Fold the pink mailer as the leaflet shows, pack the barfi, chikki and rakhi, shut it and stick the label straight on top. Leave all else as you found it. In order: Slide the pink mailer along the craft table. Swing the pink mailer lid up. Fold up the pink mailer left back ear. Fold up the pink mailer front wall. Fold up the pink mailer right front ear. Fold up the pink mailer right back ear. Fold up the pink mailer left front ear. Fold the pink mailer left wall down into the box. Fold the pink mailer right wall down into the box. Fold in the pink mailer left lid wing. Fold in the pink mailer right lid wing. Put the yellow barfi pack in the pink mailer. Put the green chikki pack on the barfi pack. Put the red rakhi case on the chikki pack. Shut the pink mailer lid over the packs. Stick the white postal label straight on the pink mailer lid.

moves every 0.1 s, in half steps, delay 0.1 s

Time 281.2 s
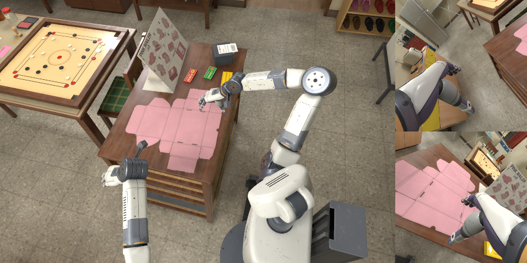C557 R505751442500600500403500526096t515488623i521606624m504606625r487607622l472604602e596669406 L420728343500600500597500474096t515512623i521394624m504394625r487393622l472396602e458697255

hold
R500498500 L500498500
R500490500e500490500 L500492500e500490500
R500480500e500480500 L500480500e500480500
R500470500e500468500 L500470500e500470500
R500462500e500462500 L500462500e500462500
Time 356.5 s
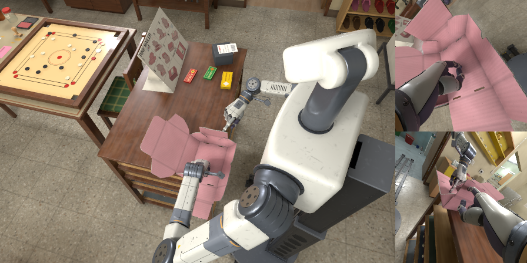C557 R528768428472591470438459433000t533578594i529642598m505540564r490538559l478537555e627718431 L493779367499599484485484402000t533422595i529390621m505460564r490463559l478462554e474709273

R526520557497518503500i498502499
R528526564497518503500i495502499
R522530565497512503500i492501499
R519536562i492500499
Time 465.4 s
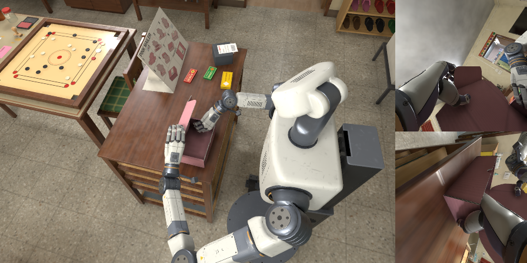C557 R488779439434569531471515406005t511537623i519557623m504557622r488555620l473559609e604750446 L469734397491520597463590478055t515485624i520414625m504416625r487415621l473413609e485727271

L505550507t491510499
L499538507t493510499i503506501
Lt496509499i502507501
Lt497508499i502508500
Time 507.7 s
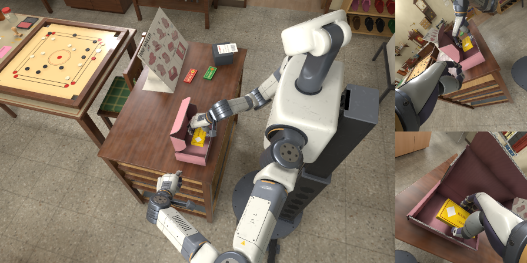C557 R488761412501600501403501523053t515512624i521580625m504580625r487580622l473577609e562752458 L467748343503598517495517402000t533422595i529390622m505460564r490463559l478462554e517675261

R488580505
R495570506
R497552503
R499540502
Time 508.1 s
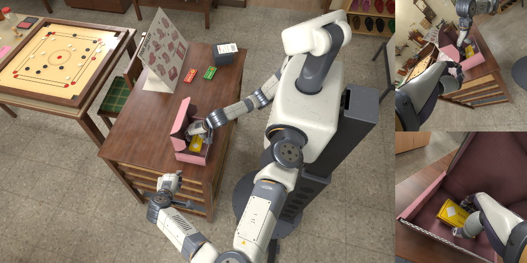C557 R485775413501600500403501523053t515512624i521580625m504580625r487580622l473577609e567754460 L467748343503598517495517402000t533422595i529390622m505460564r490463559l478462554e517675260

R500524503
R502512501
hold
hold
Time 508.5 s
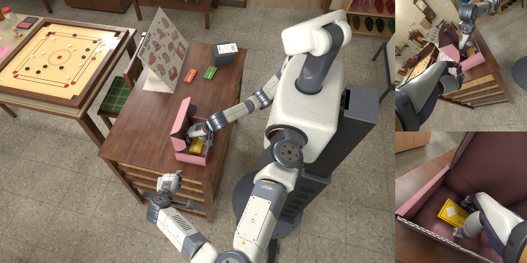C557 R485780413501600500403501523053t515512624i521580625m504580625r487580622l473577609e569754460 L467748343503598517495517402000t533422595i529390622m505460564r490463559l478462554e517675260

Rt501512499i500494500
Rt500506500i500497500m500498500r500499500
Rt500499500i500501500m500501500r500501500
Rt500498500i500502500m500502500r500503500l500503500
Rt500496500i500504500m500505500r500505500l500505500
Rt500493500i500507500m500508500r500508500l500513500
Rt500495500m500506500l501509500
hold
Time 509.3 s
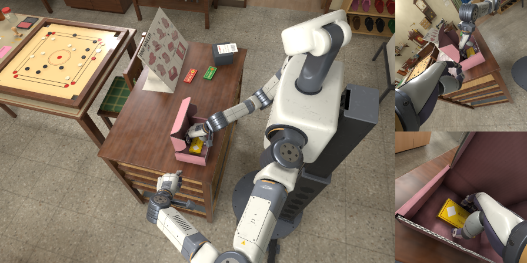C557 R485780413501600500403501523066t515506625i521586626m504587625r487587622l472587610e569754460 L467748343503598517495517402000t533422595i529390622m505460564r490463559l478462554e517676260

Rl500502499
hold
Rt500501500
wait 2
R500472500t500498500i500502500m500502500r500502500l499506498
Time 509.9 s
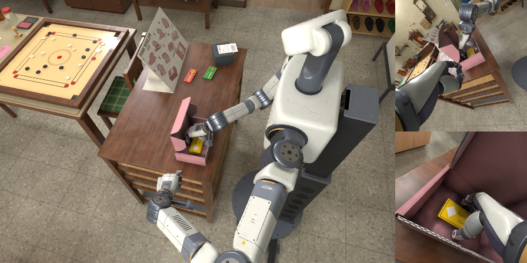C557 R485780413501600500403501523068t515505625i521588625m504588625r487589622l473587610e569754460 L467748343503598517495517402000t533422595i529390622m505460564r490463559l478462554e517675260

R501442498e477492499
R511410496e468490497
R527398496e469490493
R547400505e481494498
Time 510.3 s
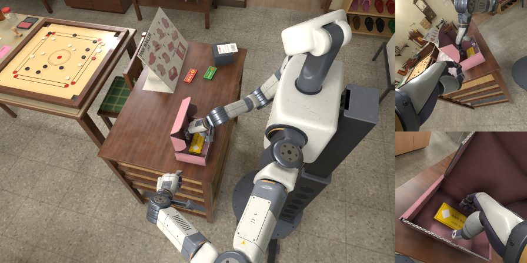C557 R487764412500600500403500523072t515503625i521590625m504590625r487591622l473591609e564753460 L467748343503598517495517402000t533422595i529390622m505460564r490463559l478462554e517675260

R562414522
R569438551501502498500
R565464579
R554484601501504498500
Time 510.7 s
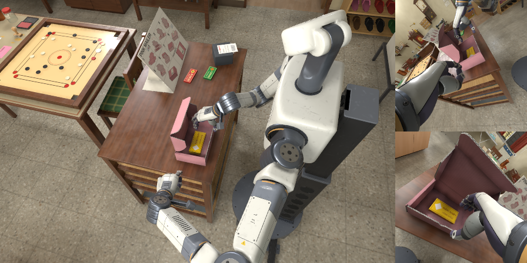C557 R500751421500600500403500524072t515503625i521590625m504590625r487591622l473591609e567753465 L467748343503598517495518402000t533422595i529390622m505460564r490463559l478462554e517676260

R540494613500504500500
R531500613500504500500e573482585
R527502615500504500500e575474585
R520502615501506498500e575468579
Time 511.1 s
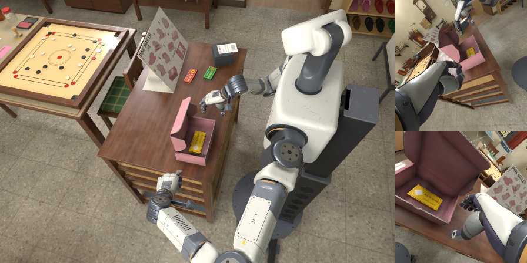C557 R506750441500600500403500526072t515503625i521590625m504590625r487591622l473591609e578751477 L467748343503598517495517402000t533422595i529390622m505460564r490463559l478462554e517676260

R513502611500506500500e569466567
R503504611500506500500e563464559
R495506610500506500500
R491506609503506500500
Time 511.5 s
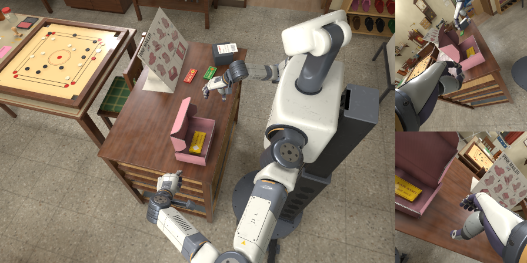C557 R508751463501600500404501529072t515503625i521590625m504590625r487591622l473591609e592745491 L467748343503598517495517402000t533422595i529390622m505460564r490463559l478462554e517676260

R490506608502506501500
R490508608
R490506610500504500500
R490506608500506500500
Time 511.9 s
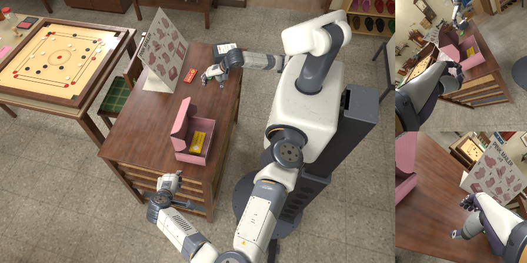C557 R506753488501600500406501533072t515503625i521590625m504590625r487591622l473591609e602736502 L467748343503598517495517402000t533422595i529390622m505460564r490463559l478462554e517676260

R490506608500506500500
R490508608502506501500
R491506609502506501500
R490506608502506501500
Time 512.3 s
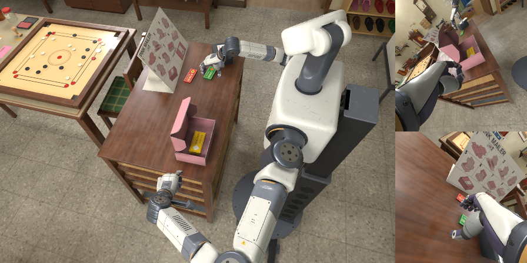C557 R504754509501600500407500537072t515503625i521590625m504590625r487591622l473591609e605730506 L467748343503598517495517402000t533422595i529390622m505460564r490463559l478462554e517676260

R490506608500506500500
R490506608500506500500
R490506600502506501500
R492504566
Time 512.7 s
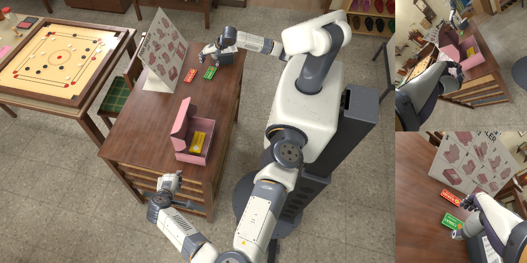C557 R501755530500600500408500540072t515503625i521590625m504590625r487591622l473591609e603726510 L467748343503598517495517402000t533422595i529390622m505460564r490463559l478462554e517676260

R498502527
hold
hold
hold
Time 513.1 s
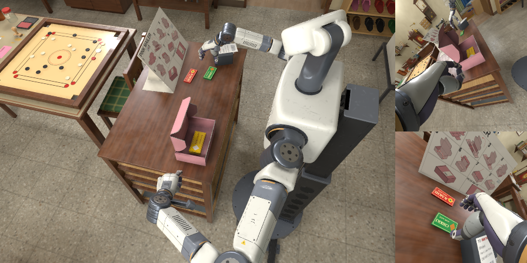C557 R501755534500600501409500541072t515503625i521590625m504590625r487591622l473591609e603726510 L467748343503598517495517402000t533422595i529390622m505460564r490463559l478462554e517676260

hold
hold
R498502499
hold
hold
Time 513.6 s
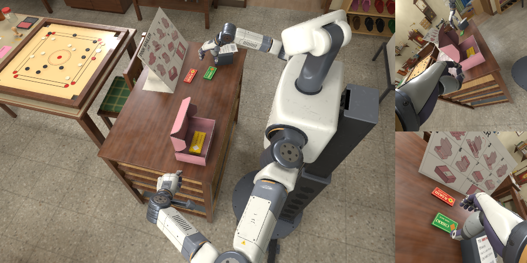C557 R501755534500600501409500541072t515503625i521590625m504590625r487591622l473591609e602726510 L467748343503598517495517402000t533422595i529390622m505460564r490463559l478462554e517676260

hold
R502536501
R502572501500498500500
R503590500
R501582498
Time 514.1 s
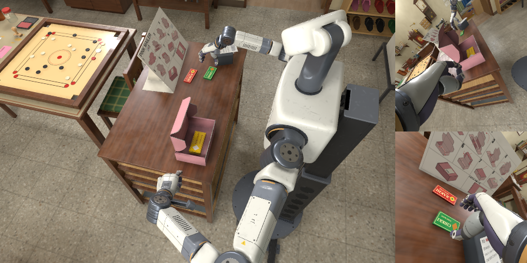C557 R501764534500600501408500540072t515503625i521590625m504590625r487591622l473591609e603729507 L467748343503598517495517402000t533422595i529390622m505460564r490463559l478462554e517676260

R501566498
R501552498
R500538503
R500534500
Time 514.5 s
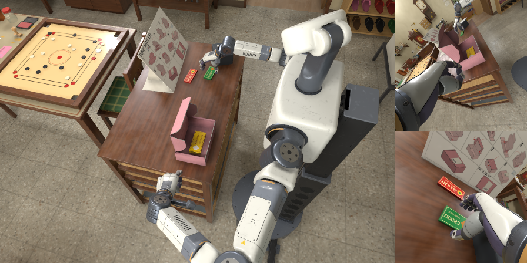C557 R501777534500600501408500540072t515503625i521590625m504590625r487591622l473591609e604733504 L467748343503598517495517402000t533422595i529390622m505460564r490463559l478462554e517676260

R500522500
hold
hold
hold
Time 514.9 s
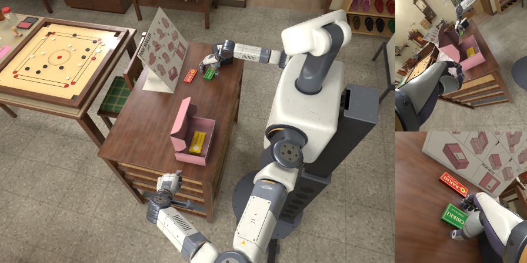C557 R501781534500600501408500540072t515503625i521590625m504590625r487591622l473591609e603734503 L467748343503598517495517402000t533422595i529390622m505460564r490463559l478462554e517676260

hold
hold
R500498500
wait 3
Rt500505500i500495500m500495500r500496500l500495501
Rl500495501
Rm500495500r500495500l500497500
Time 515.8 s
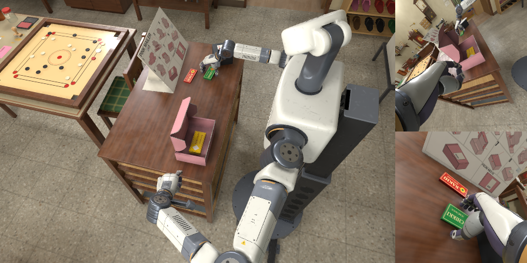C557 R501780534500600501408500540068t515505625i521588625m504588625r487589622l473587610e604734503 L467748343503598517495517402000t533422595i529390622m505460564r490463559l478462554e517676260

Rt500504500i500495500m500495500r500495500l499501499
Rt500504500i500495500m500495500r500495500l499503498
Rt500504500i500495500m500495500r500495500l499503498
Rt500504500i500495500m500495500r500495500l499508498
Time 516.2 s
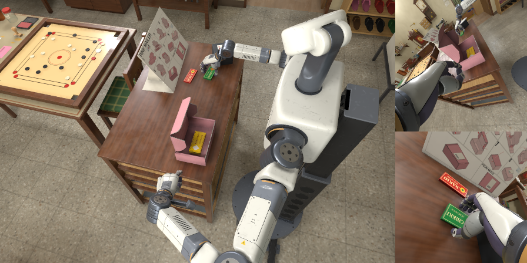C557 R501780534500600501408500540058t515510625i521583625m504583625r487584622l473582611e604734503 L467748343503598517495517402000t533422595i529390622m505460564r490463559l478462554e517676260

Rt500504500i500495500m500495500r500495500
Rt500504500i500495500m500495500r500495500
Rt500504500i500495500m500495500r500495500
Rt499500500i500499500m500499500r500494500
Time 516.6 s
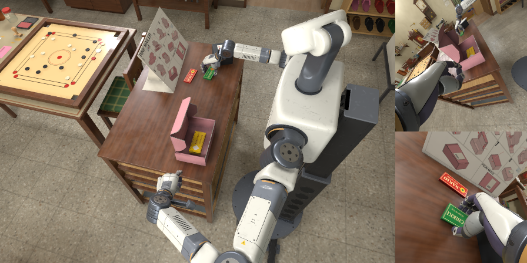C557 R501780534500600501408500540049t515514625i521577626m504577625r487578622l472590609e604734503 L467748343503598517495517402000t533422595i529390622m505460564r490463559l478462554e517676260

Rt500505500i500498500r500495500
Rt500510499i500497499m500499499r500499500
Rt501514498i500495499m500497499r500498499
Rt500512498
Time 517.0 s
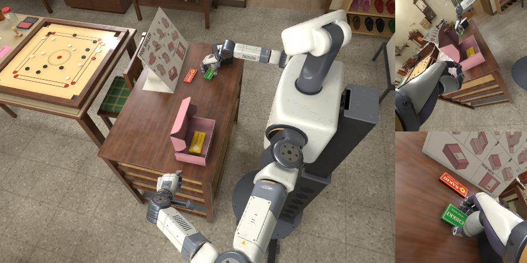C557 R501780534500600501408500540047t515514625i521576626m504576625r487574622l472590609e604734503 L467748343503598517495517402000t533422595i529390622m505460564r490463559l478462554e517676260

Rt500512498i500493499m500496499
Rr500498500
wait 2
R500472500
R500440500
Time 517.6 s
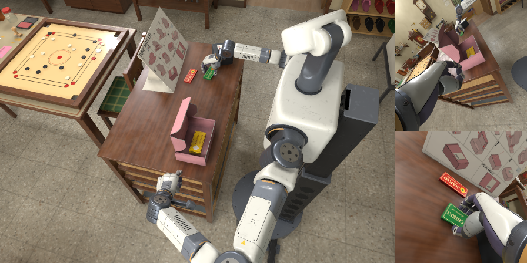C557 R501780534500600501408500540046t516515624i521576625m504575625r487575622l472590609e604734503 L467748343503598517495517402000t533422595i529390622m505460564r490463559l478462554e517676260

R499408502
R500394497
R500388484498498499500
R503396464t498512498r501498499
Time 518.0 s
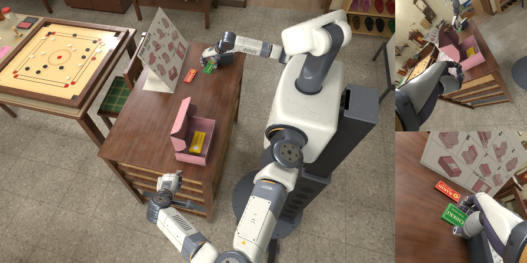C557 R501762533500600501408500540046t516515624i521576625m504575625r487575622l472590609e604727509 L467748343503598517495517402000t533422595i529390622m505460564r490463559l478462554e517676260

R506424433500496500500
R509456404500494500500
R510484387500494500500
R511498382498494499500
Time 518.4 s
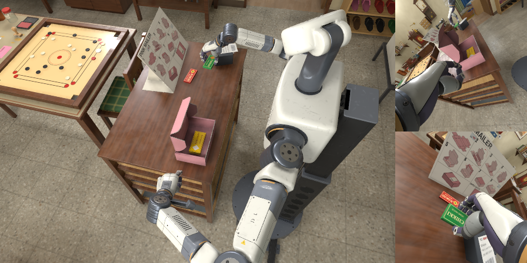C557 R502749522500600501407500538046t515515624i521575625m504576625r488575621l472590609e604725510 L467748343503598517495517402000t533422595i529390622m505460564r490463559l478462554e517676260

R511504382498494499500
R511504382498492499500t501512499r500499500
R511504382500492500500
R511504382500494500500
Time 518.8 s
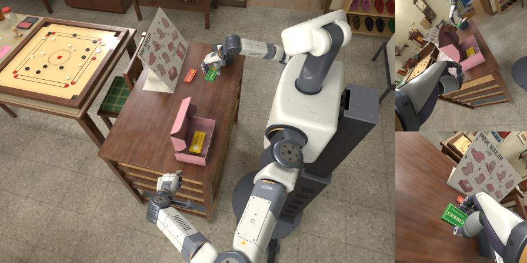C557 R505749495500600501406500533046t515515624i521575625m504576625r488575621l472590609e603732505 L467748343503598517495517402000t533422595i529390622m505460564r490463559l478462554e517676260

R511504382500494500500
R511504382498494499500
R510502384498492499500
R508502383498492499500
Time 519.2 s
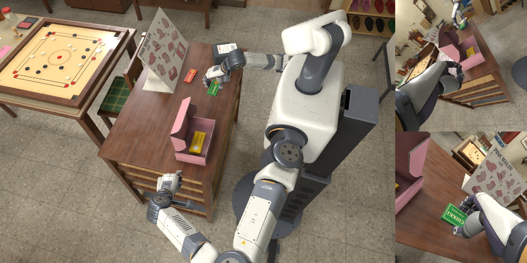C557 R507750472500600501404500529046t515515624i521575625m504576625r488575621l472590609e596740498 L467748343503598517495517402000t533422595i529390622m505460564r490463559l478462554e517676260

R501502382500494500500
R495502383500494500500
R484502384
R474502386498496499500
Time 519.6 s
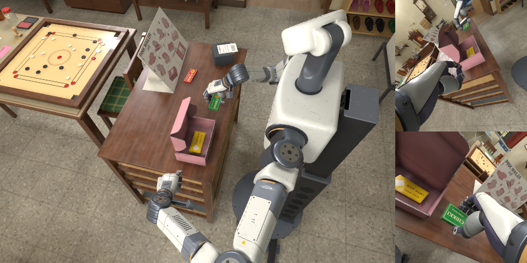C557 R508750451500600501403500525046t515515624i521575625m504576625r488575621l472590609e586746489 L467748343503598517495517402000t533422595i529390622m505460564r490463559l478462554e517676260

R469502387
R466502387
R459506389500498500500
R450512400500496500500
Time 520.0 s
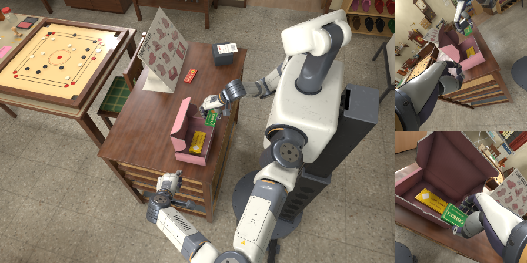C557 R501751426501600500403501524046t515515624i521575625m504576625r488575621l472590609e567752468 L467748343503598517495517402000t533422595i529390622m505460564r490463559l478462554e517676260

R433532427
R422552460
R436570487e494498495
R459576500e511502509
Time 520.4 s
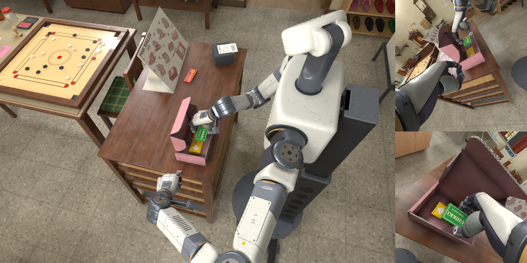C557 R490756413501600501402501522046t515515624i521575625m504576625r488575621l472590609e561752460 L467748343503598517495517402000t533422595i529390622m505460564r490463559l478462554e517676260

R481572505
R491560505
R497544503
R499534502
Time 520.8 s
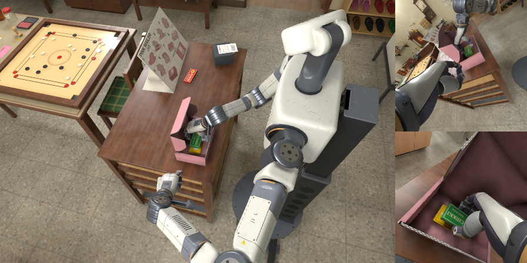C557 R484771413501600501402501522046t515515624i521575625m504576625r488575621l472590609e564753461 L467748343503598517495517402000t533422595i529390622m505460564r490463559l478462554e517676260

R502520501
hold
hold
hold
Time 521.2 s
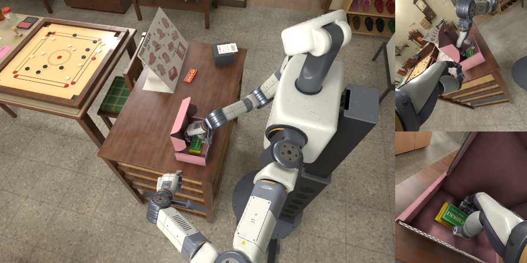C557 R484775413501600500402501522046t515515624i521575625m504576625r488575621l472590609e566753461 L467748343503598517495517402000t533422595i529390622m505460564r490463559l478462554e517675260

Rt501509499i500495500m500497500
Rt500503500i500498500m500499500r500499500
Rt500499500i500501500m500501500r500501500l500501500
Rt500497500i500503500m500503500r500504500l500503499
Rt500495500i500505500m500505500r500506500l500505498
Rt500494500i500508500m500508500r500509500
Rt500497500i500506500m500506500l500501500
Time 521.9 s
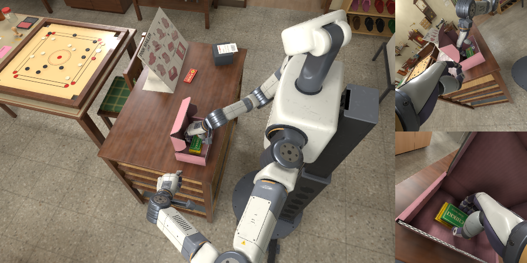C557 R484775413501600500402501522052t515512624i521578626m504578625r488578622l472592608e566753461 L467748343503598517495517402000t533422595i529390622m505460564r490463559l478462554e517676260

Rl500496501
Rr500501500l500493502
Rl500495501
hold
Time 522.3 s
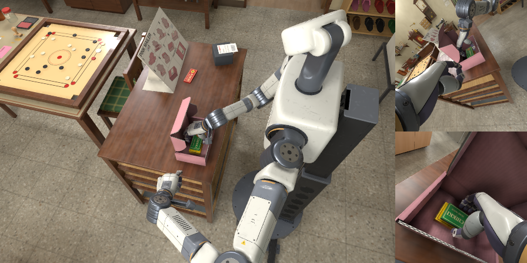C557 R484775413501600500402501522061t515509624i521584626m504584625r488585622l472590609e566753461 L467748343503598517495517402000t533422595i529390622m505460564r490463559l478462554e517676260

Rl500499500
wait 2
R499472502t500498500i500503500m500503500r500503500l500501500
R503442500
R521416496i500502500r500502500
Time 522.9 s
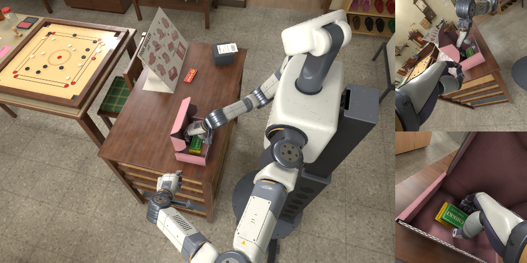C557 R484771413501600500402500522063t515508624i521586626m504586625r488586622l472587609e564753461 L467748343503598517495517402000t533422595i529390622m505460564r490463559l478462554e517675260

R547410497l500501500e481492498
R568416514l500501500
R579432539l500501500
R571460571501502498500
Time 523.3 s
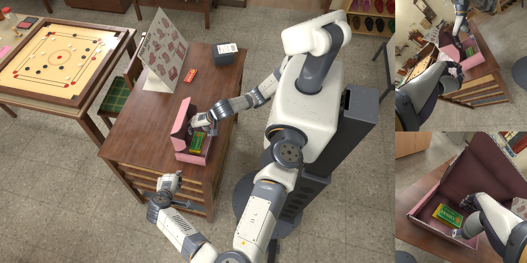C557 R494755414500600500402500522065t515507624i521587626m504587625r488587622l472589609e564752463 L467748343503598517495518402000t533422595i529390622m505460564r490463559l478462554e517675260

R556480595501504498500
R542494609
R534498616500504500500e573482588
R526500617e576474588
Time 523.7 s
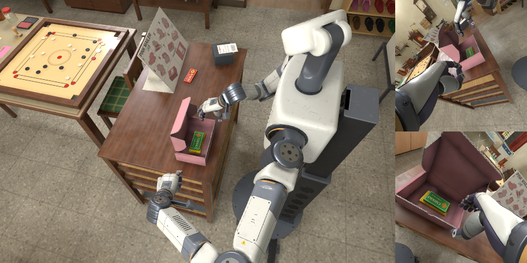C557 R504750433500600500403500524065t515507624i521587626m504587625r488587622l472589609e576751478 L467748343503598517495517402000t533422595i529390622m505460564r490463559l478462554e517676260

R518500618500504500500e575468582
R500502614501504498500e562464569
R482504607501504498500e543466555
R465506603500504500500e525470546
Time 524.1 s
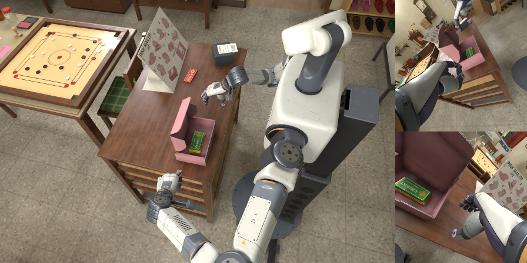C557 R507750453500600500403500526065t515507624i521587626m504587625r488587622l472589609e587746489 L467748343503598517495517402000t533422595i529390622m505460564r490463559l478462554e517675260

R457506600500506500500e512472539
R452506600502506501500e502474533
R453506599502504501500
R454508597500504500500
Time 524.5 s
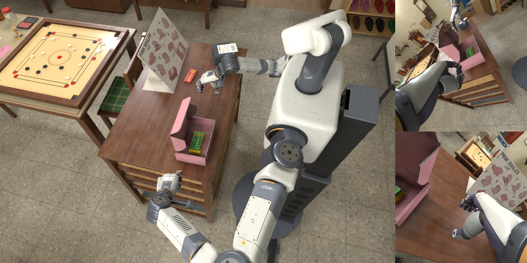C557 R498752476501600501404501529065t515507624i521587626m504587625r488587622l472589609e590739499 L467748343503598517495517402000t533422595i529390622m505460564r490463559l478462554e517675260

R453506599500504500500
R453506599502504501500
R453506599502506501500
R456506598
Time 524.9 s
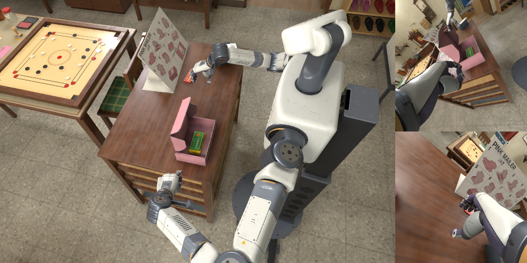C557 R488753496501600501405501532065t515507624i521587626m504587625r488587622l472589609e586734503 L467748343503598517495517402000t533422595i529390622m505460564r490463559l478462554e517675260

R456506598502504501500
R453506599502504501500
R453506599500506500500
R454506597
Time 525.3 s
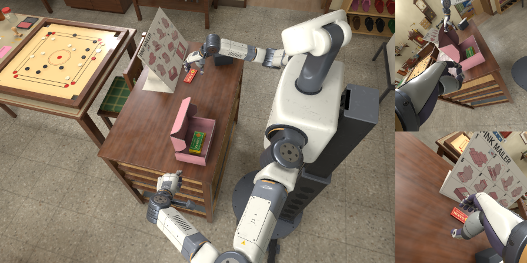C557 R479754516501600501406501535065t515507624i521587626m504587625r488587622l472589609e579730505 L467748343503598517495517402000t533422595i529390622m505460564r490463559l478462554e517675260

R457506591502504501500
R472504560
R489502522502502501500
hold
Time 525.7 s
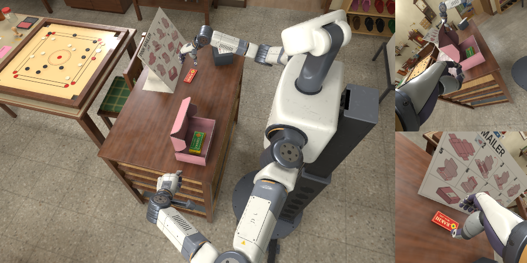C557 R472755530501600500407501537065t515507624i521587626m504587625r488587622l472589609e573727506 L467748343503598517495517402000t533422595i529390622m505460564r490463559l478462554e517675260

hold
hold
hold
hold
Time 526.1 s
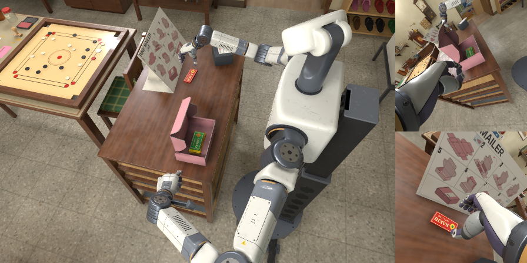C557 R472755530501600501407500537065t515507624i521587626m504587625r488587622l472589609e573727506 L467748343503598517495517402000t533422595i529390622m505460564r490463559l478462554e517675260

R497502500
hold
hold
hold
